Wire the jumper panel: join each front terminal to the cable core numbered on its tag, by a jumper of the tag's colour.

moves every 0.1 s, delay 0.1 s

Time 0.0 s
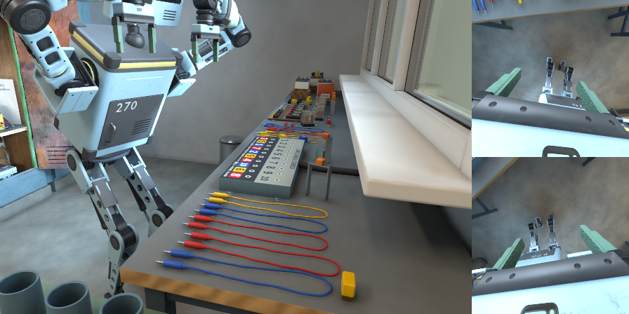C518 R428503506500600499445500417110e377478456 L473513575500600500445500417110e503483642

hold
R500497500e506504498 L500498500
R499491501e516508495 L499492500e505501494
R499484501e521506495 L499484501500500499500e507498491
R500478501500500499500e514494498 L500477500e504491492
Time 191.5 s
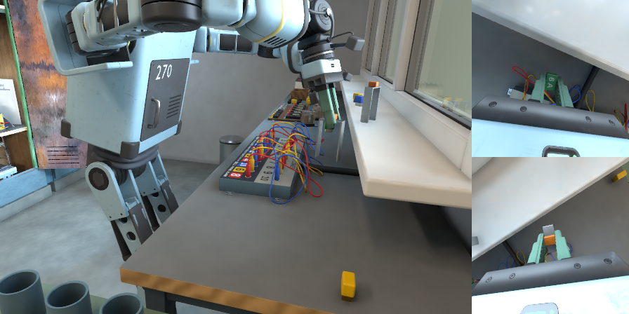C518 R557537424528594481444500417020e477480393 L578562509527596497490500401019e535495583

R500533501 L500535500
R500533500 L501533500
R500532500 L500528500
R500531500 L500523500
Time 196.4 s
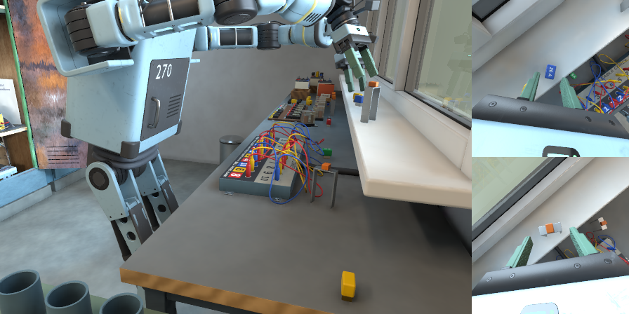C518 R588514465538585464431500427074e500473446 L603533525516593466409500458041e533488592

hold
R502507498500500500496 L502505497500500500496
R504513496 L503510495
R506519494500499500497 L504515493
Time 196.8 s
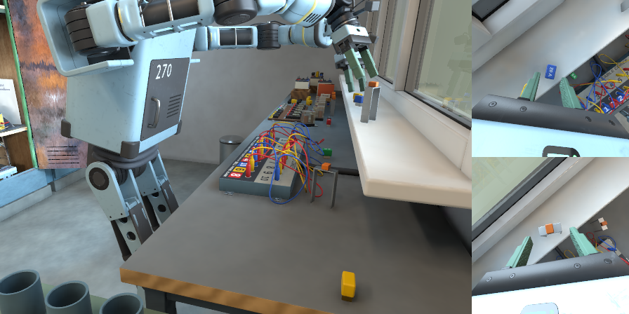C518 R588515465539585464431500427071e500474445 L603533525516593466409500458037e533488591

R507519493 L504515492
R507516494 L503513493
R505511496 L502509497
R502506498 L501504499500500500497
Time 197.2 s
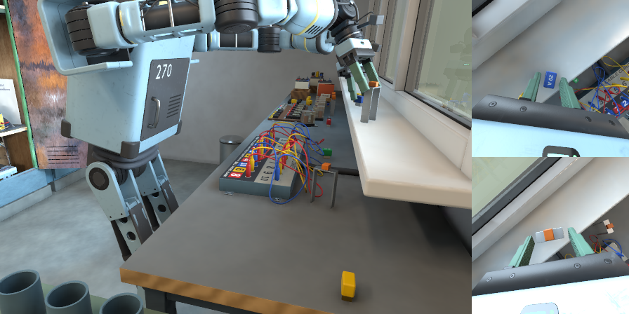C518 R591523462539585464432500427068e501478445 L605540522516593466409500458037e534492588

hold
hold
R500500500500500500496 L500500500500500500496
hold
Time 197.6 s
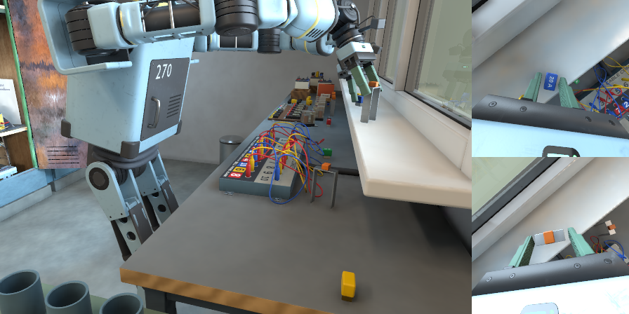C518 R591524461539585464432500427068e502479446 L605541522516593466409500458034e534492587

R500500500500500500496 L500500500500500500496
hold
R500500500500500500496 L500500500500500500496
hold
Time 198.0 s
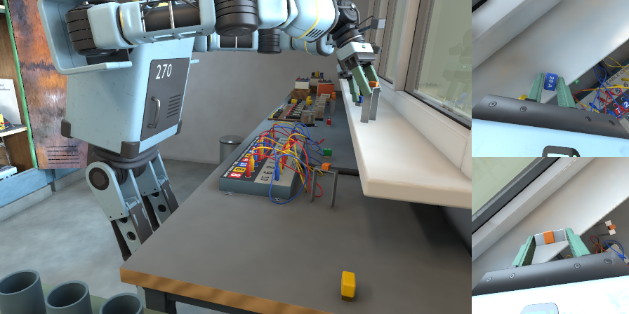C518 R591524461539585464432500427060e502479445 L605541522516593466409500458026e534492587

R500500500500500500496 L500500500500500500496
hold
R500500500500500500496 L500500500500500500496
hold
R500500500500500500496
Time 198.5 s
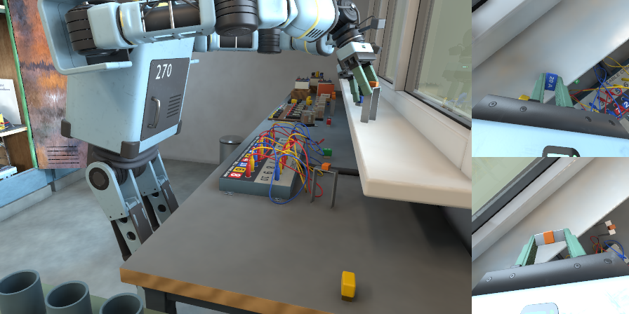C518 R591524461539585464432500427051e502479445 L605541522516593466409500458019e534492587

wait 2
R500496500 L500496500
R500491502 L498490501
R498486509500499500500 L490485507
R494485519500497500500 L481486514e494491529
R490489532500494500500e499489505 L471492522e490493542
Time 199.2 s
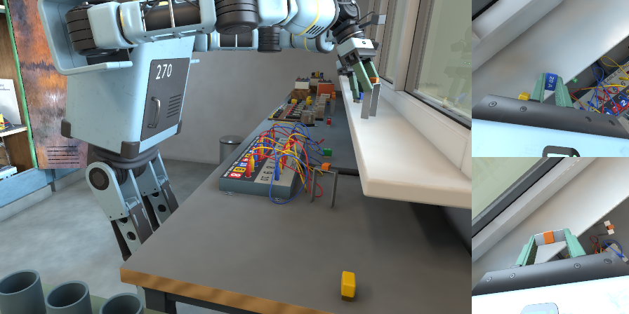C518 R591521463539585464432500426051e501478447 L603537523516593466409500458019e533490590

R487495542500492500500e499491508 L463497527e485498549
R486499546500491500500e500495511 L459502530e481502549
R486499546500491500500e499496513 L460503529e479502545
R487504542500492501500e500499514 L465514525e479506536
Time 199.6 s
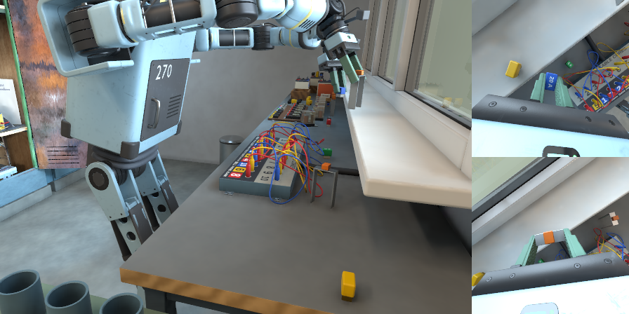C518 R586518479543585468441500419051e501474450 L589535534517593466410501457019e527489610

R490508535500493500500 L471526521e482510530
R494517522501495500500 L477536518e484513524
R497525510 L480542516500500501500e486515519
R499530502 L481545514e487515516
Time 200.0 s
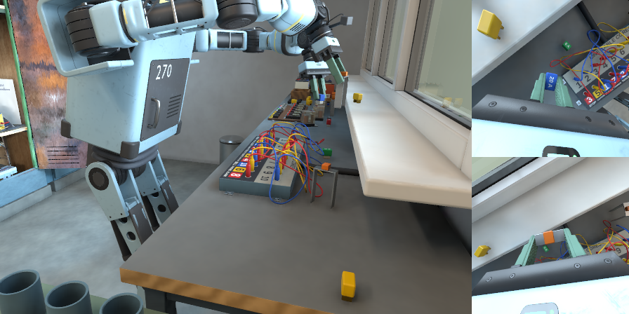C518 R581522494546585473450500414051e501475455 L576544543517593466409501458019e519493624

R500532500 L482543513
R500532500 L485541512
R500532500 L490539508
R500532500 L495536504
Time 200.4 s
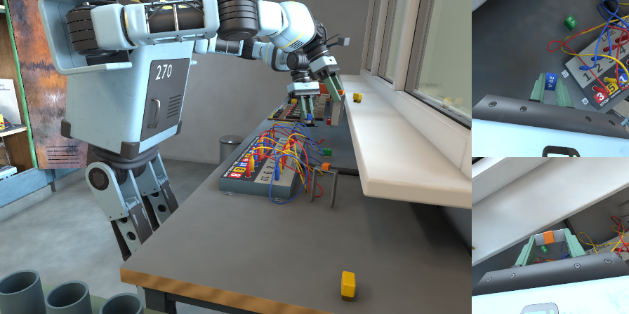C518 R581535495546585474450500414051e502482454 L568563549516593466409500458019e514499630

R500532500 L499533501
R500532500e500515503 L501527500
R500532500 L500522500
R500531500 L500516501
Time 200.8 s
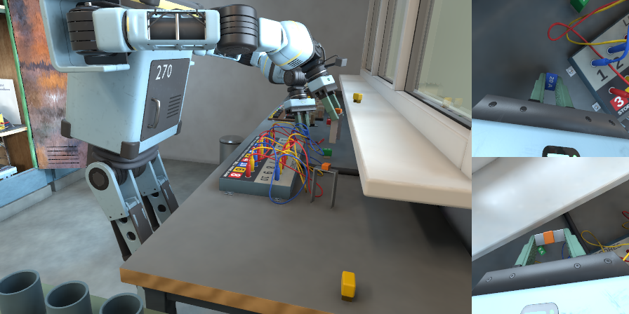C518 R581549495546585474450500414051e503490455 L567577550516593466409500458019e513504629

R499530500 L500511500
R499525500 L500506500
R500520500 L500504500
R500514500
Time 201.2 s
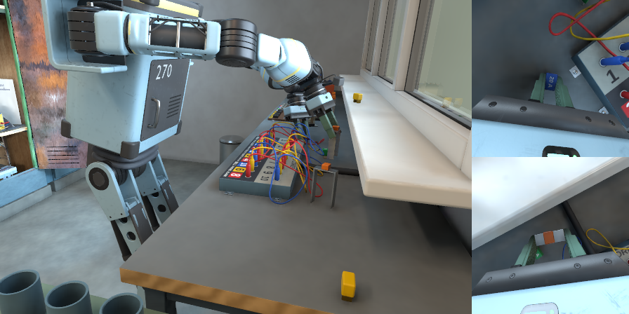C518 R581562495546585474450500414051e502497457 L567583550516593466409500458019e514507628

R500509500
R501506500
R501504500
hold
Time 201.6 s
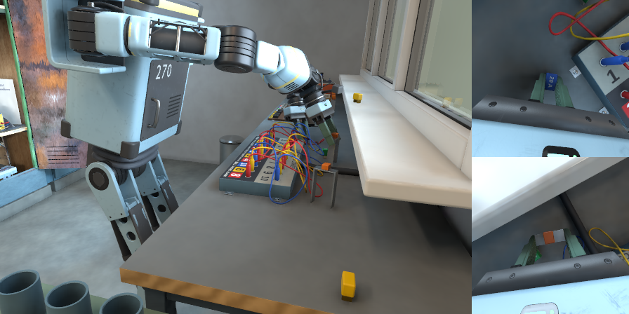C518 R581567495546585474450500414051e502500458 L567583550516593466409500458019e514507628

hold
R500501500500500500490 L500501500501500500490
R500500500500500500512 L500501500500500500512
L500501500500500500500
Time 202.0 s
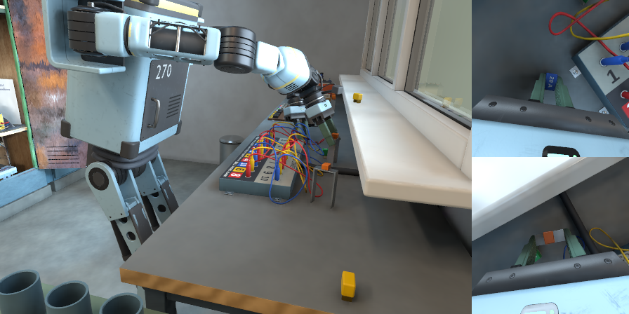C518 R581567495546585473450500414051e502501458 L567583550516593466409500458019e514507628

hold
hold
L500499500
hold
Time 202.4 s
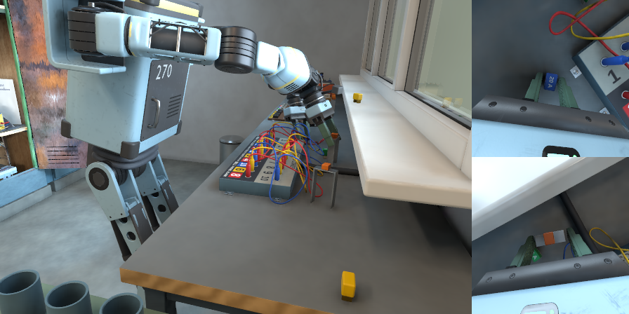C518 R581567495546585473450500414063e502501458 L567583550516593466409500458031e514507628

hold
R498497501 L500496502
R496492502 L499491503
R494485503e501486495 L497483504
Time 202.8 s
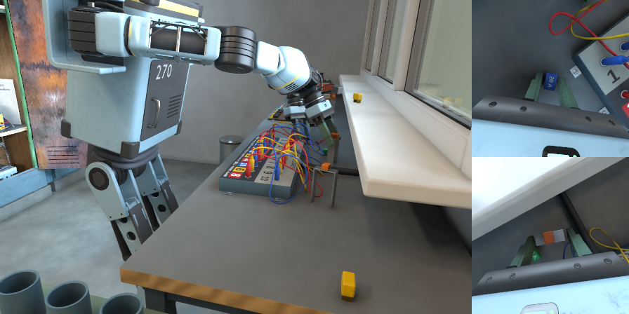C518 R581567495546585473450500414063e502500458 L567582550516593466409500458031e513506628

R491480505 L496478506
R490478505 L497478506e495488508
R490480505 L497481505e496489506
R491482501 L497477503500501500500
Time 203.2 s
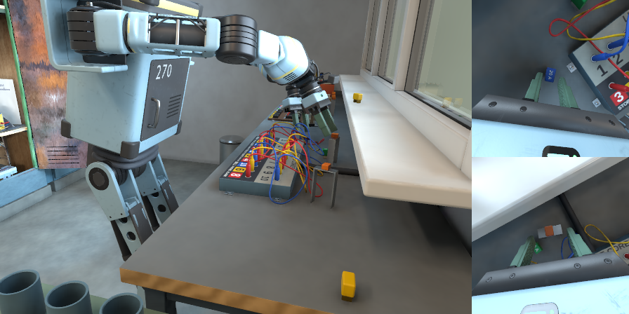C518 R577559497546585474450500413063e503494455 L566574553516593466409501458031e511503631

R490485497 L496471501499502500500
R483485488 L495462501499502500500
R476481479 L495452501499503500500
R471478472 L495447501499503500500
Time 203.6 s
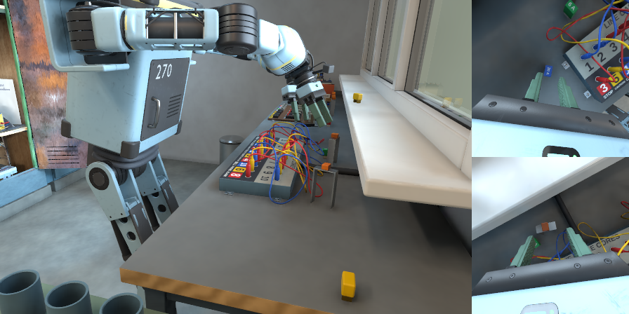C518 R572551495546585474450500413063e503488449 L564561554516592465409500459031e509498634

R467478469e491477457 L497449500499503500500
R466478468e488476458 L506457499499503500500
R465479468 L519466498499503500500e510488491
R465480468 L534476497499503500500e517490483
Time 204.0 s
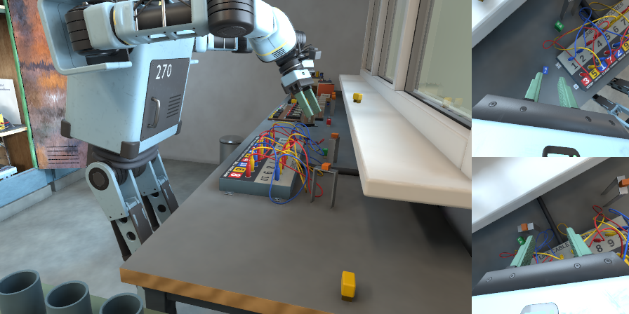C518 R558542483546585474450501413063e499479430 L564540554515592463407500463031e508492636

R465482468 L545484495499503500500e522494476
R466489469 L551488494499503499500e525497470
R468497471 L552489495499503499500e526497466
R475502477 L552490495499503499500e525496462
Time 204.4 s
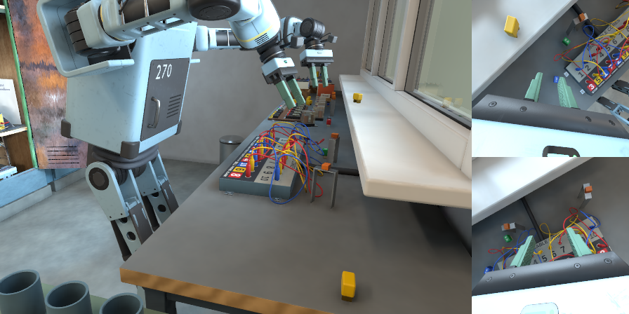C518 R543534470546585474450501413063e491472414 L582531552513591461405500468031e517489626

R484503485 L550492493499502499508
R493502493 L543499489499502499500
L533508485499502499500
L520513485500502499500
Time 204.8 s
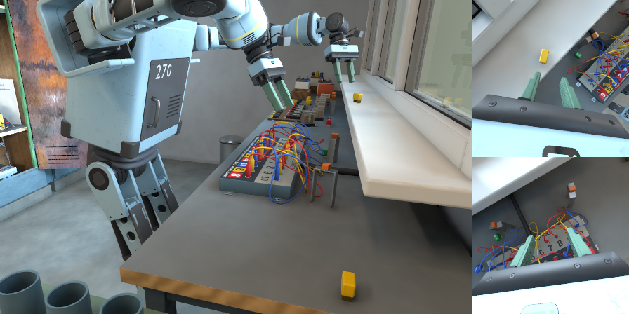C518 R536535462546585474450501413063e486472406 L602528549511590458404499472039e528488608

L509512488500501498500
L503507493
L501503498
hold
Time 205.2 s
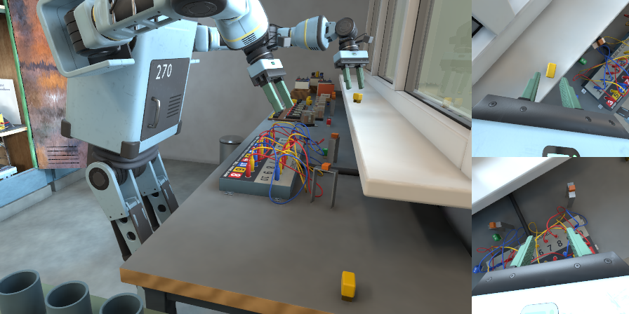C518 R536535462546585474450500414063e486472406 L607533543511590458403500474039e531490600

hold
L501505497500500500496
L501509494
L502514492500500500496
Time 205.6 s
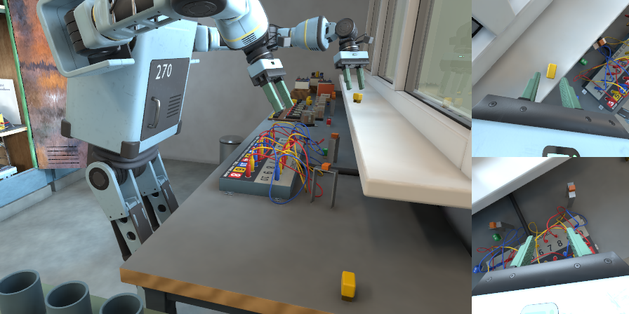C518 R536535463546585474450500414063e486472406 L608534543512590458403500474039e531490599

L503515492
L503514493
L501509495
L500504498
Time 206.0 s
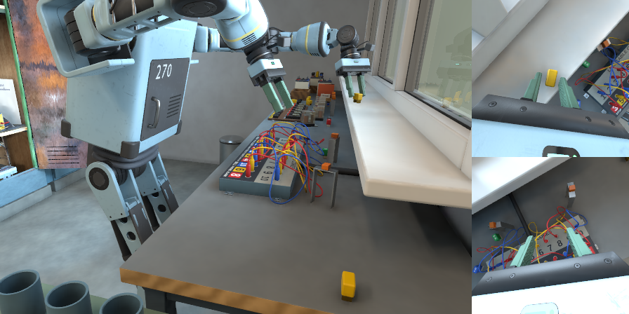C518 R536535463546585474450500414063e486472406 L609540540512590457403500474035e532493596

hold
hold
L500500500500500500496
hold
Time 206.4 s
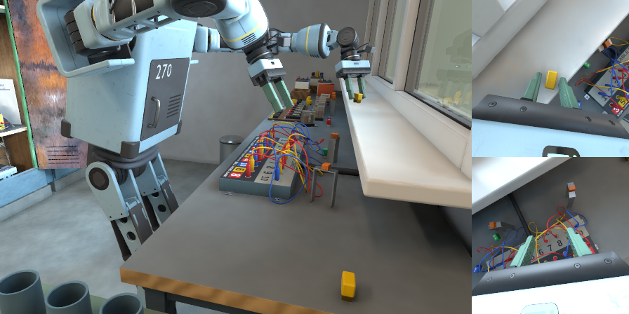C518 R536535463546585474450500413063e486472406 L609541539512590457403500474034e532494596

L500500500500500500496
hold
L500500500500500500496
hold
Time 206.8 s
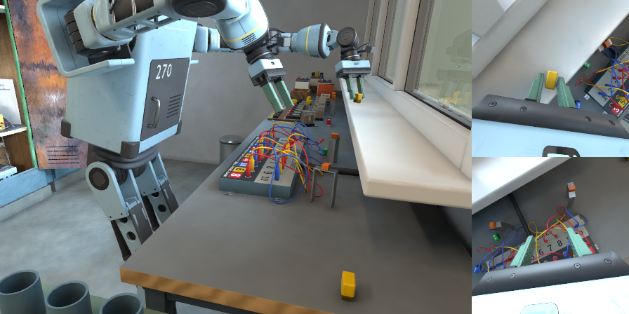C518 R536535463546585474450500414063e486472406 L609541539512590457403500474023e532494596

L500500500500500500496
hold
L500500500500500500496
hold
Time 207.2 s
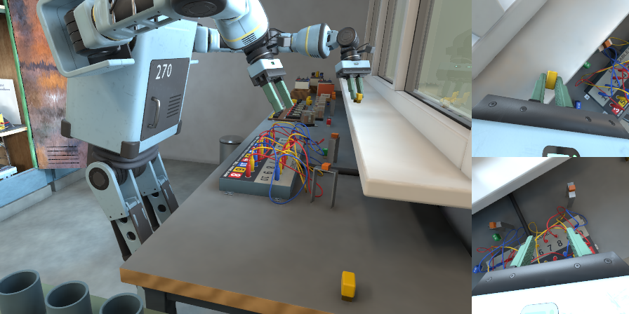C518 R536535463546585474450500414063e486472406 L609541539512590457403500474018e532494596

L500500500500500500496
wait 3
L500495500
L498490501
L490485503e497490514
L479485506500500501500
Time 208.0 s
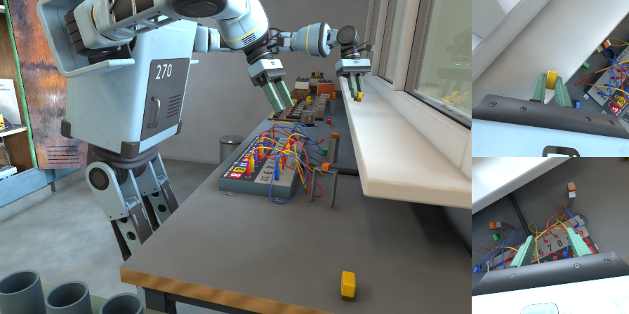C518 R536535462546585474450500414063e486472406 L608539539512590457403500474017e532493596

L465491509
L455498511
L451502513
L453505512e476500540
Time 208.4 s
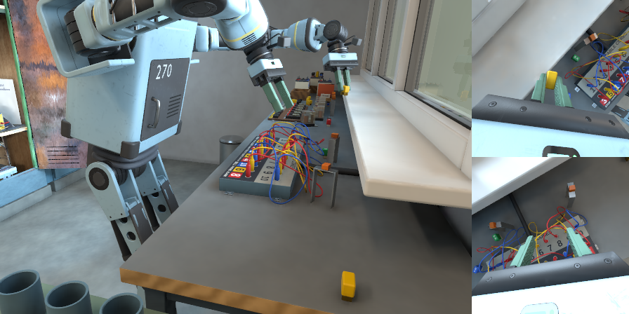C518 R536535462546585474450500413063e486472406 L595535543512590458404501474017e526491612

L456514511
L460523510
L462530510
L464531510
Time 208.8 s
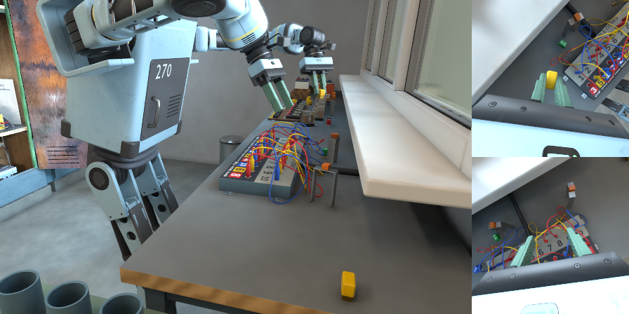C518 R536535462546585474450500413063e486472406 L574542548512590458404501474017e513494630

L464532510
L464533509
L464533509
L466533509
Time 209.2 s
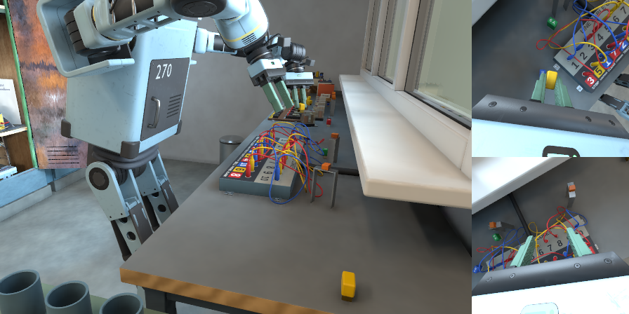C518 R536535463546585474450500413063e486472406 L560554552512590457403501474017e506497637

L473532508
L482532506
L492532503e500505499
L498532501501500501500
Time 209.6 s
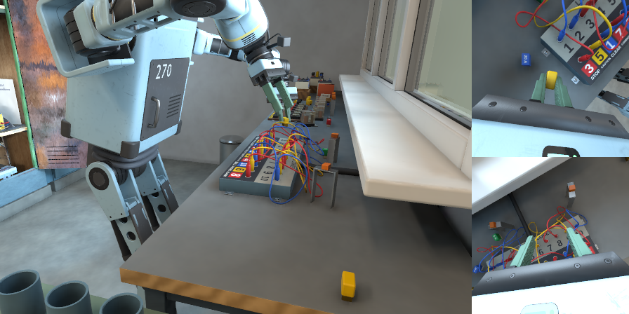C518 R536535463546585474450500413063e486472406 L548568555512590457403500474017e500500642

L501527500
L500521500500500500500
L500514500
L500510500
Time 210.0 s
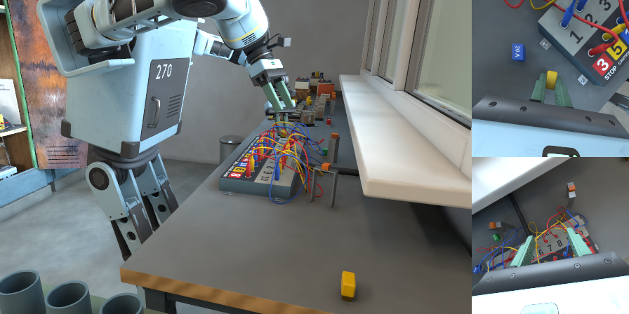C518 R536535462546585474450500414063e486472406 L548579555511590458403500474017e502503640

L500507500
L500504500
L500502500
hold
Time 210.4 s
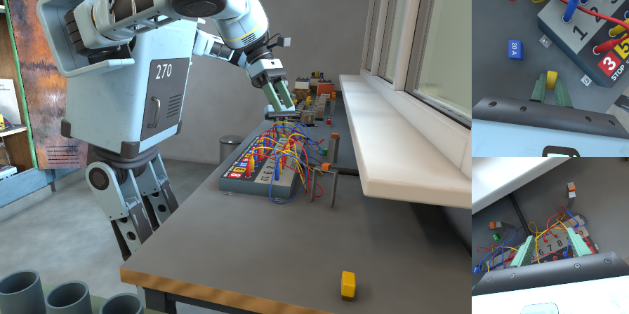C518 R536535463546585474450500413063e486472406 L548583555511590457403500474017e502504639

hold
L500501500501500500490
L500501500501500500512
hold
L500500500
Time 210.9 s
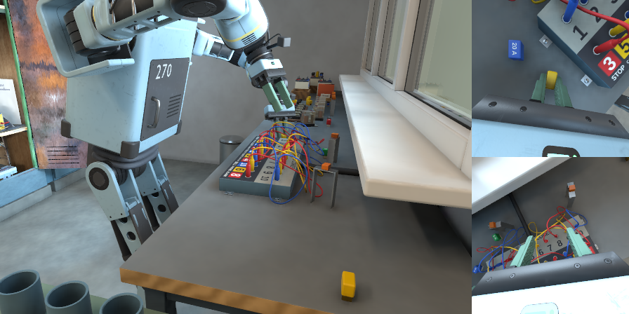C518 R536535462546585474450500414063e486472406 L548583555511590458403500474021e502504639

hold
hold
hold
hold
L500496502
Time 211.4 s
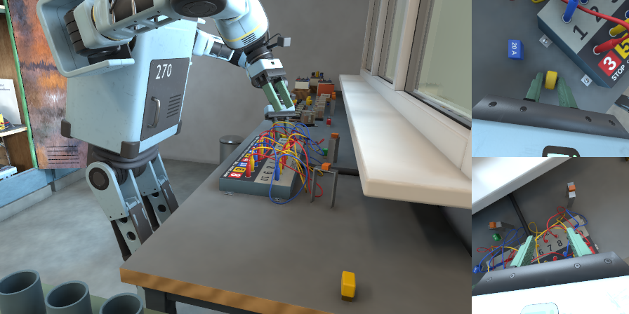C518 R536535463546585474450500413063e486472406 L548583555511590458403500474029e502504639

L499491504
L498483506
L497478508
L497478507
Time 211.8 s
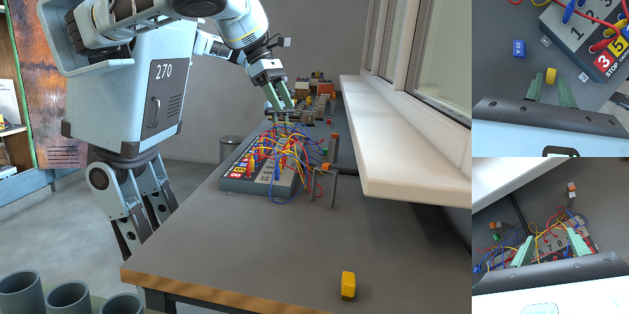C518 R536535463546585474450500413063e486472406 L547577557512590458403500474029e500503641

L498481507
L498477507
L498471509
L496462511499500500500
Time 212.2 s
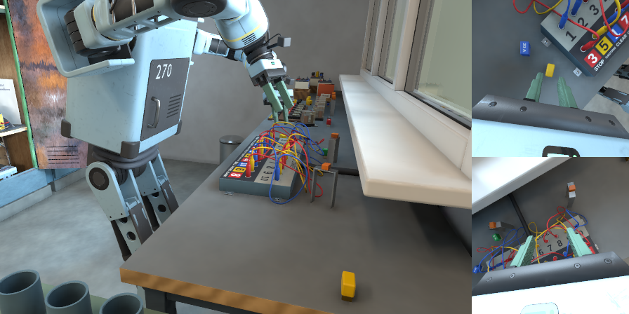C518 R536535462546585474450500414063e486472406 L546567561512590458403500474029e496499644

L496454513
L496451514
L496453513
L497465510
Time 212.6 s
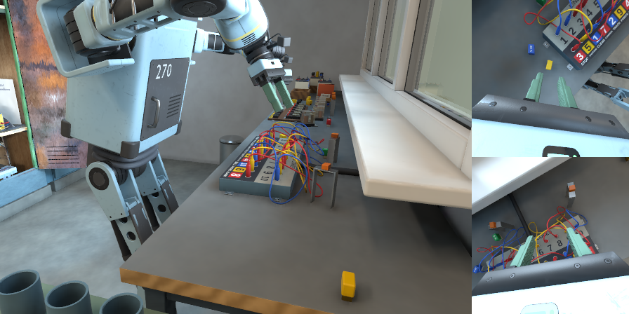C518 R536535463546585474450500413063e486472406 L545548567512590458403501474029e489494649

L498477507
R500500500 L499489503
hold
hold
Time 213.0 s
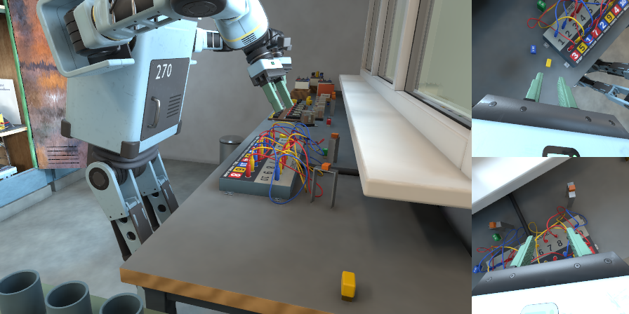C518 R536535463546585474450500413063e486472406 L544539569512590458403500474029e486492651

hold
hold
hold
hold
